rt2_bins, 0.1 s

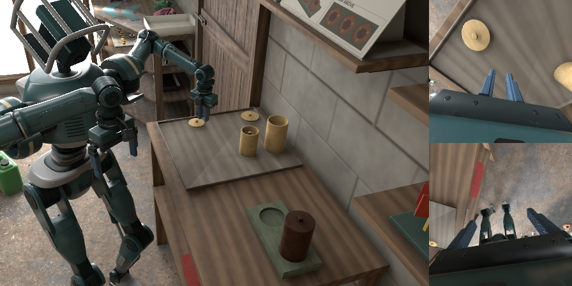R 397 -126 357, 0 0 -100, 0 -100 0, 110. L 184 519 103, 0 1 -100, 100 5 0, 23. Base. Camera 1084 -646 1024, -47 66 -58, 79 61 4

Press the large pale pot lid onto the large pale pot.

0 128 128 128 128 128 128 0 113 138 121 128 128 128 201 128 128 128
